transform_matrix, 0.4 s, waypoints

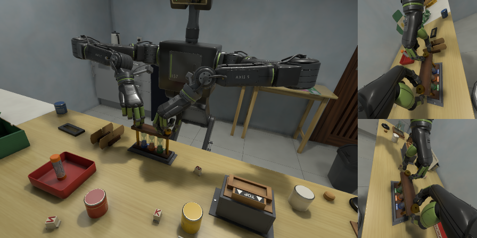R 421 -66 133, -1 -1 -100, 64 77 -1, 29, tips 15 25 124, 24 69 125, 6 69 125, -10 40 66, -21 39 58. L 426 69 134, -2 -1 -100, -55 83 0, 29, tips 15 -25 124, 24 -69 126, 6 -69 125, -10 -40 65, -21 -39 59. Base. Camera 912 279 466, -83 -29 -48, -37 93 7
right matrix: -0.771 0.637 -0.011 0.421 0.637 0.770 -0.008 -0.066 0.003 -0.013 -1.000 0.133; gripper: 0.029; thumb: 0.015 0.025 0.124; index: 0.024 0.069 0.125; middle: 0.006 0.069 0.125; ring: -0.010 0.040 0.066; little: -0.021 0.039 0.058
left matrix: -0.833 -0.553 -0.015 0.426 -0.553 0.833 -0.006 0.069 0.016 0.004 -1.000 0.134; gripper: 0.029; thumb: 0.015 -0.025 0.124; index: 0.024 -0.069 0.126; middle: 0.006 -0.069 0.125; ring: -0.010 -0.040 0.065; little: -0.021 -0.039 0.059
base: 0.000 0.000 0.000

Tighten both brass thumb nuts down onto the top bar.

right matrix: -0.941 0.339 -0.004 0.422 0.339 0.941 -0.001 -0.065 0.003 -0.003 -1.000 0.134; gripper: 0.026; thumb: 0.015 0.026 0.124; index: 0.024 0.067 0.125; middle: 0.006 0.067 0.125; little: -0.021 0.039 0.059
left matrix: -0.594 -0.804 -0.015 0.427 -0.804 0.595 -0.011 0.069 0.018 0.006 -1.000 0.132; gripper: 0.026; thumb: 0.015 -0.026 0.125; index: 0.024 -0.067 0.125; middle: 0.007 -0.067 0.126; ring: -0.010 -0.041 0.065; little: -0.021 -0.039 0.060
base: 0.001 0.001 0.000
